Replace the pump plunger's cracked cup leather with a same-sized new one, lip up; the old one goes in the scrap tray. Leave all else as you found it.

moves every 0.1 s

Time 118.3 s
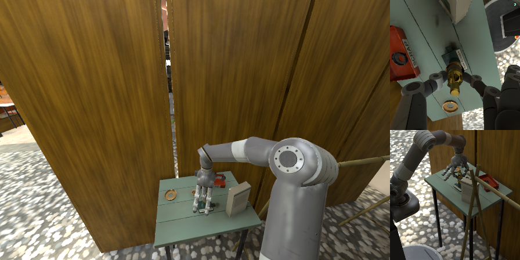C524 R510664387501600500461500408030t500472676i530617663m500525678r470620661e555549312

R500499500500552500500t500515495i500493505m500476491r500492506
R500499500500552500500i500493505r500492506e488494496
R500499500500552500500i500493504r500492505
R500499500500552500500i500493504r500492505
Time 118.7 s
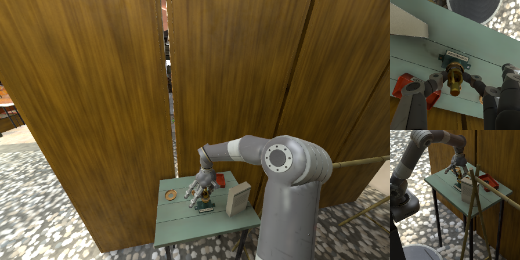C524 R510664387500600499406500465029t500472676i530608669m500525678r470610668e549546310

R500499500501551500500i500493504r500492505
R500499500501551500500i500492504r500492505
R500499500500552500500i500493504r500492505
R500499500500552500500i500494503r500491504
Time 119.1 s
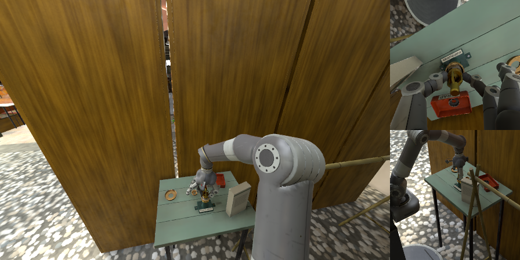C524 R510664387500600500410500543029t500472676i530600674m500525678r470601674e542544308

R500499500500552500500i500495502e491498498
R500499500500551500500
R501499500500551500500i500497501r500498501
R500499500500551499500
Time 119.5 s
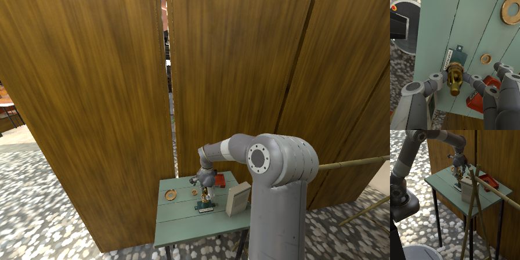C524 R510664387500600500468500595029t500472676i530595676m500525678r470595676e538543307

R500499500500550499500
R500499500500549500500
R501499500501549500500
R501499500501549500500
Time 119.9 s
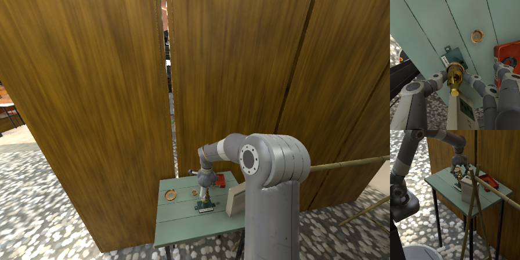C524 R510664387500600500544500590029t500472676i530595676m500525678r470594676e533542306

R500499500500549500500
R500499500500549500500e495499499
R500499500500549500500
R500499500500536500500
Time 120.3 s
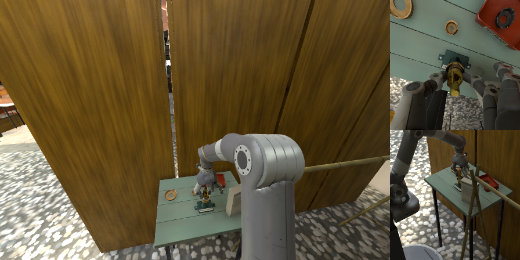C524 R510664387500600500593500537029t500472676i530595676m500525678r470594676e530542306

R500499500500516500500
hold
hold
hold
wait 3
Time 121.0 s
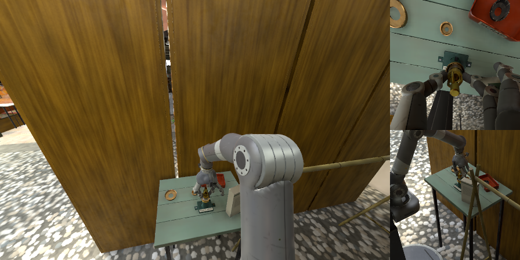C524 R510664387500600500595500530029t500472676i530595676m500525678r470594676e529542306

R500498500500498500500t500510497m500484495
R500498500500497500500t500503499m500495499
R500499500500496500500t500499500m500501500
R500499500500491500500t500498500m500502500
